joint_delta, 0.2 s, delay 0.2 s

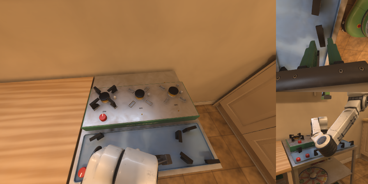R joints 53 -56 -80 134 -59 -107 50, 491 203 857, 0 0 -100, -82 -58 0, 27. Torso joints 416. Base. Head 10 54. Camera 514 208 1328, 58 10 -81, 17 -98 0

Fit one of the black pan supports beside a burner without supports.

R478507549477538536522500 B500500500
